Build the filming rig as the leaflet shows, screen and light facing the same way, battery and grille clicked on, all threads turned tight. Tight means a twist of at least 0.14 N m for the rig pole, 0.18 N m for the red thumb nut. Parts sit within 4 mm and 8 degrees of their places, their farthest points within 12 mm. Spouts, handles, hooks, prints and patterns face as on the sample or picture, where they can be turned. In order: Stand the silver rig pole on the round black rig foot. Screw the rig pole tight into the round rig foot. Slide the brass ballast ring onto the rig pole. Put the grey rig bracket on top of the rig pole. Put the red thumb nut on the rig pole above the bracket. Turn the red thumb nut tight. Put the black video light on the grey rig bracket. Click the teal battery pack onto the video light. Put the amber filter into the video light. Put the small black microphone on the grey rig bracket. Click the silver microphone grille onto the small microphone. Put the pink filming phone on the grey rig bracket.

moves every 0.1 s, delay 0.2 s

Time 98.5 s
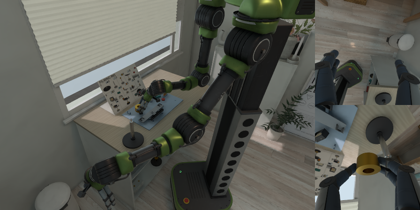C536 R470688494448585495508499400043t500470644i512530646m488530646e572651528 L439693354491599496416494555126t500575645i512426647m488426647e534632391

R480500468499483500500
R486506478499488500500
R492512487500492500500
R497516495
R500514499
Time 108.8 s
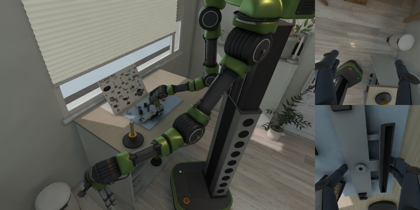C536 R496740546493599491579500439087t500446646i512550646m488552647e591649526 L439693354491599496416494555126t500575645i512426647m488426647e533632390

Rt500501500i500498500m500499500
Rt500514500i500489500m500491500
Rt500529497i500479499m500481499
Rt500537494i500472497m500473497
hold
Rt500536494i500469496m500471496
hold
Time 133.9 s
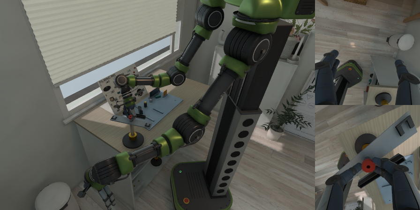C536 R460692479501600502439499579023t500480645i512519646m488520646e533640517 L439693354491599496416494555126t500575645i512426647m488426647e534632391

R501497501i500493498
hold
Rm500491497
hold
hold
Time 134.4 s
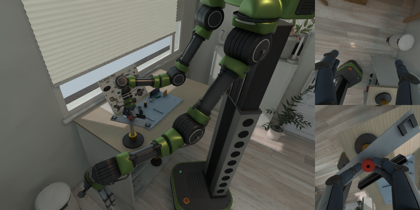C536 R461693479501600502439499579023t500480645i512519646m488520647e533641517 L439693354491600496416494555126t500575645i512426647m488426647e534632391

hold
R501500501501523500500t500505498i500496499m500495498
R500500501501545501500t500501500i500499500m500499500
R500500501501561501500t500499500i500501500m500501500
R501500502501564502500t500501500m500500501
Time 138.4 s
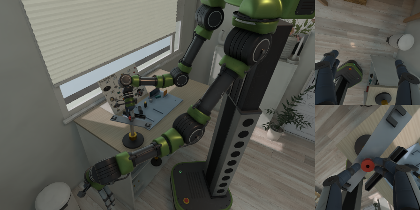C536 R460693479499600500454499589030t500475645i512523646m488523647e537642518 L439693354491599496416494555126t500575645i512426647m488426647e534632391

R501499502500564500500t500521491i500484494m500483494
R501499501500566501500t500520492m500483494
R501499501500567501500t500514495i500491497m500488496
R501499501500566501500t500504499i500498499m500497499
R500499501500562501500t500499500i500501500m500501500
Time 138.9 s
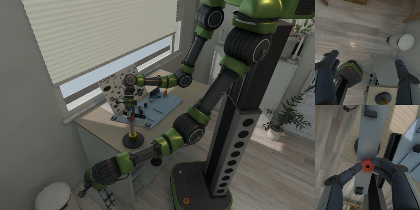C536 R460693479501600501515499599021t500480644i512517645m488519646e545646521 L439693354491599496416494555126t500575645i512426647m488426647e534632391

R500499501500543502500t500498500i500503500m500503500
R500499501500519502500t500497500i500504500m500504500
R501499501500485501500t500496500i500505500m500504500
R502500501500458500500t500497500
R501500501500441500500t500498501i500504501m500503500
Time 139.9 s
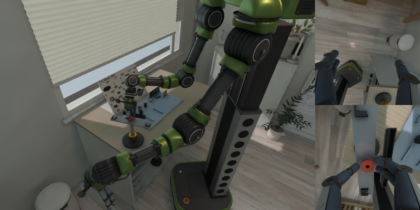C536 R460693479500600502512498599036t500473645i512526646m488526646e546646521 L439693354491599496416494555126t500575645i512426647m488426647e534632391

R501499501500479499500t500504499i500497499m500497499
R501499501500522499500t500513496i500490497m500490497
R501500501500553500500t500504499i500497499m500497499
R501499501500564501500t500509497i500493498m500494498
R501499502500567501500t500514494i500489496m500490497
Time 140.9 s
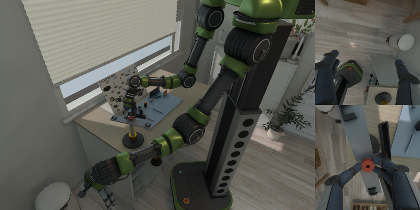C536 R460693479501600501561499580024t500479645i512520646m488519645e553648521 L439693354491600496416494555126t500575645i512426647m488426647e534632390

R501499501500486501500t500496500i500505500m500505500
R502500501500458500500t500496500
R501499501500441500500t500497501i500503501m500504501
R500499500499435500500
R501499500498434500500i500502501m500502501
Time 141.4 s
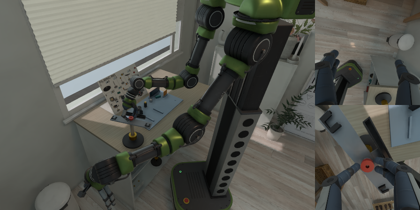C536 R460693479501600501566499575034t500474645i512525646m488524645e553648521 L439693354491599496416494555126t500575645i512426647m488426647e534632391

R501499500498433500500t500504500i500496500m500497500
R502498501498433500500t500505500i500495500m500496500
R502498501499437500500t500505500i500495500m500496500
R502498501499457499500t500501500i500499500m500499500
R501499500500478499500t500508497i500494498m500494498
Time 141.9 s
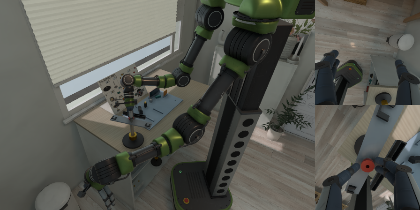C536 R460693479499600501471499596033t500475645i512524647m488524646e539644519 L439693354491599496416494555126t500575645i512426647m488426647e534632391

R501499501t500518493i500486495m500487496
Rt500524489i500481493m500482494
Rt500520492i500483495m500486496
Rt500518493i500484495m500488496
Rt500517494i500485495m500489497
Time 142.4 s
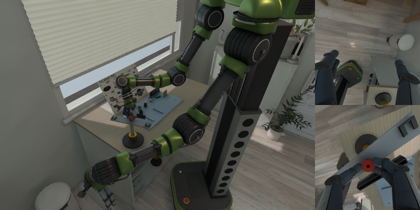C536 R461693479500600500437500578021t500481644i512520646m488518645e533641517 L439693354491599496416494555126t500575645i512426647m488426647e534632391

R500498501500512500500t500515495i500487496m500491497
R500499501500534501500t500514495i500488496
R500499501500554501500t500513496i500489497m500492498
R500499501500564501500t500512496i500490497m500493498
R500499501500566500500t500511496m500494498
R500500501500566501500i500492497m500495498
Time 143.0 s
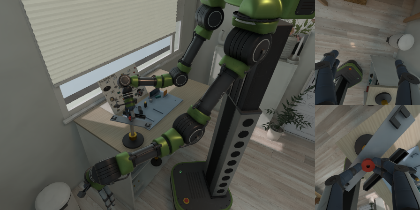C536 R460693479499600501475499597022t500480644i512520646m488518645e541644520 L439693354491600496416494555126t500575645i512426647m488426647e534632391

R500500501500566501500t500505498i500496498m500497499
R500499502500565501500t500500501i500499500m500499500
R500499502500553501500t500498500i500501500m500501500
R500500502500532502500t500498500i500503500m500503500
R500501501500502501500t500497500i500504500m500504500
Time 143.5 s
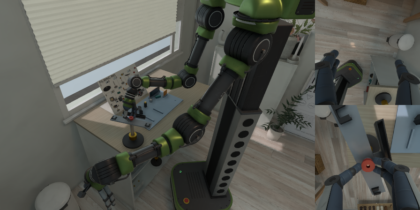C536 R460693479501600501561498579024t500479645i512520646m488519646e552648521 L439693354491600496416494555126t500575645i512426647m488426647e534632390

R501501501500471500500t500495500i500505500m500506500
R502500501499448500500i500504500
R501499500499437500500i500503500
R502499500498434500500
R501499500499433500500t500499501m500501501
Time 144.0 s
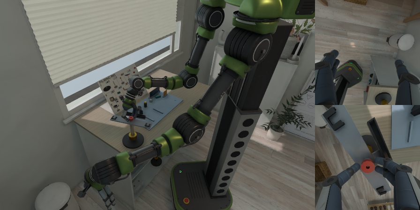C536 R460694479500600502559499581035t500473645i512525646m488525646e552648521 L439693354491599496416494555126t500575645i512426647m488426647e534632391

R501499501499433500500t500504501i500496501m500496501
R501498501499433500500i500496500
R501498501499458499500t500505500i500495500m500495500
R501498500499501499500t500504499m500496499
R501500501500540499500t500514495i500489497m500489497
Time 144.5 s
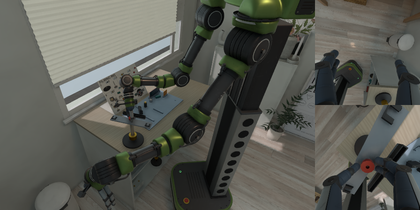C536 R460694479498600501462499592033t500475646i512524647m488524647e538643519 L439693354491599496416494555126t500575645i512426647m488426647e534632391

R502500501501560500500t500522491i500483494m500483494
R501499502500566500500t500515495i500489497m500487496
R501499502500567501500t500512496i500494498m500489496
R501499502500567501500t500506498i500497499m500494498
R501499501500566501500t500500499i500500499m500500501
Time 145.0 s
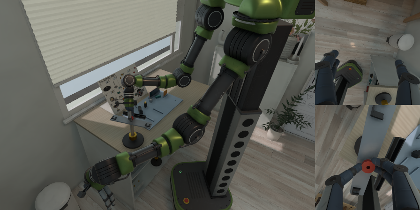C536 R460694479500600501515499599021t500480644i512517645m488520646e547646521 L439693354491600496416494555126t500575645i512426647m488426647e534632391

R501499501500553501500t500499500i500501500m500502500
R501499500500533502500t500498500i500503500m500503500
R501499500500503501500t500497500i500504500m500504499
R501499500500471501500t500495501i500507501m500504500
R501500501500448500500t500495501i500507501
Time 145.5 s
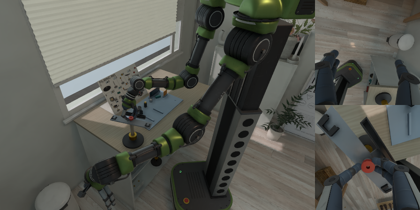C536 R460694479500600501580499561027t500478644i512520645m488523646e554648521 L439693354491599496416494555126t500575645i512426647m488426647e534632391

R501499501499437500500m500502500
R501499500499434500500m500502500
R501498500498433500500t500499500
R501499501498433500500t500505500i500496500m500496500
R501499501499434500500t500505500
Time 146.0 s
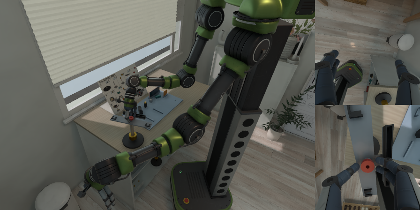C536 R460694479499600502512499599037t500473645i512527646m488527646e544645520 L439693354491599496416494555126t500575645i512426647m488426647e534632390

R501499501499458500500i500496500
R501498501500501499500t500501500i500499500m500499500
R501499501500540499500t500508498i500494499m500494499
R501499501500560500500t500502500i500498500m500497500
R501500502500566501500t500508497i500494498m500494498
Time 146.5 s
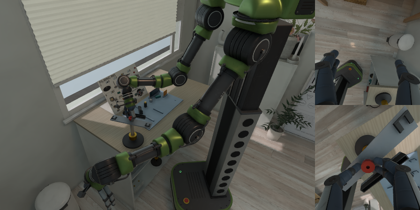C536 R460694478499600500451499587029t500477645i512523646m488523646e536642518 L439693354491600496416494555126t500575645i512426647m488426647e534632391

R500499502500567501500t500515494i500490497m500490497
R500500501500566501500t500508498i500495499m500495499
R500499502500565501500t500499501i500501501m500502501
R500499502500553501500t500497501i500503501m500503501
R500499501500533501500t500496500i500504500m500504500
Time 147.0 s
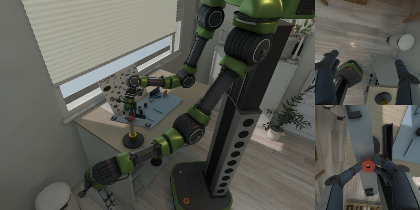C536 R460694478500600501553499585024t500479645i512520646m488520646e552648521 L439693354491600496416494555126t500575645i512426647m488426647e534632390

R500500501500502501500t500496500i500505500m500505500
R501500501500470500500t500496500m500504500
R502500501500448500500t500497500i500503500m500504500
R501499500499437500500t500498500i500502500
R501498500498434500500
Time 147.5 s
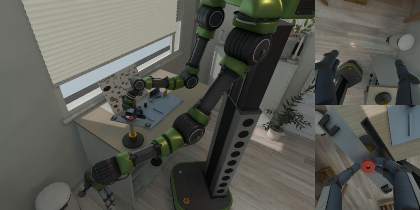C536 R460694479500600502566499575035t500473645i512525646m488525646e552648521 L439693354491599496416494555126t500575645i512426647m488426647e534632391

R501498500498433500500t500499500i500501500
R502498501499433500500t500505500i500495500m500496500
R502499500499434500500i500495500
R501499500499458499500t500505500m500496500
R501499500499501499500t500503500i500497500m500496500
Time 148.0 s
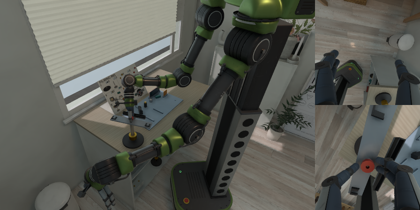C536 R460694479499600501481499598037t500473645i512526646m488527646e541644520 L439693354491599496416494555126t500575645i512426647m488426647e534632391

R501499501500540499500t500508498i500494499m500494499
R501499502501560500500t500501500i500498500m500498500
R501499502501566500500t500505498i500497499m500497499
R501499501500567501500t500510497i500494498m500493498
R500500501500566501500t500505498i500497499m500497499
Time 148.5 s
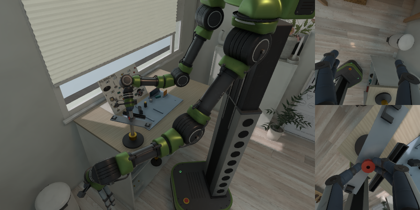C536 R460694479500600501485499599024t500479645i512520646m488521646e541644520 L439693354491600496416494555126t500575645i512426647m488426647e534632391

R500500501500565501500t500499500i500501500m500501500
R500499501500553502500t500498500i500502500m500503500
R500499501500533502500t500497500i500503500m500504500
R501499501500502501500t500496500i500504500m500505500
R501500501500471500500t500495500i500506500
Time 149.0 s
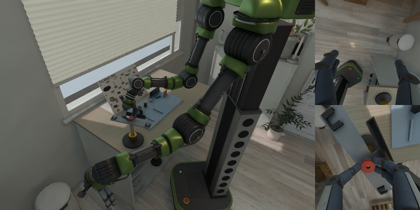C536 R460694479500600501577499564027t500478645i512521646m488522646e554648521 L439693354491600496416494555126t500575645i512426647m488426647e534632391

R502500501500448500500t500496500
R501499500499437500500m500502501
R501498500498434500500t500498501
R501498500498433500500
R501499501499433500500t500504500i500496500m500495500
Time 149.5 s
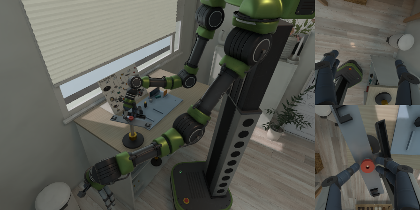C536 R460694479500600502541498591037t500473645i512527646m488526646e550647521 L439693354491599496416494555126t500575645i512426647m488426647e534632391

R501499501499433500500t500505500
R502499501499446499500t500506500m500494500
R502498501499468499500t500504500i500496501
Rt500504499i500498500m500497499
R501499501500497500500t500512496i500491498m500491497
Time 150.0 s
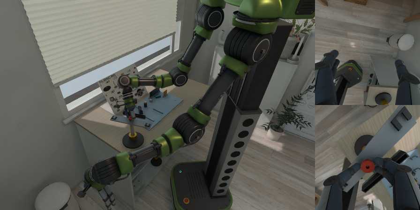C536 R460694479499600500446499584030t500476646i512524646m488523647e535642518 L439693354491599496416494555126t500575645i512426647m488426647e534632391

Rt500501500i500498500m500499500
Ri500500501
Rt500504499i500497499m500498499
R500499501500512500500t500508497i500494498m500494498
R500500501500534500500t500506498i500496499m500496499
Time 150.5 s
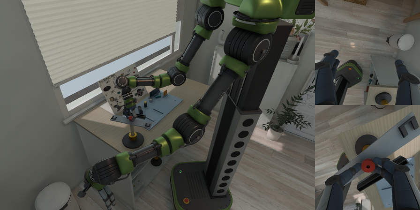C536 R460694479499600500437500578026t500478646i512522647m488520647e533641517 L439693354491599496416494555126t500575645i512426647m488426647e534632391

R500499501500553500500t500505498i500497499
R500499502500564500500
R500500502500566500500
R500500501500566500500
R500500501500566501500t500503500i500499500m500499500
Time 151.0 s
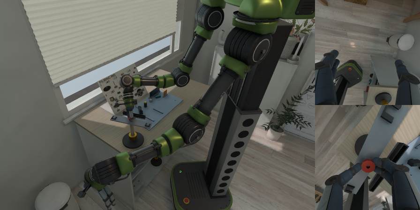C536 R460694479500600501485499599024t500479645i512520646m488519646e541644520 L439693354491599496416494555126t500575645i512426647m488426647e534632391

R500500502500565501500t500500501i500501500m500501500
R500499501500553501500t500498500i500502500m500502500
R500499501500532501500t500497500i500503500m500503500
R501499501500502500500t500496499i500504500m500504500
R502500501500471500500t500496500i500505500m500505500
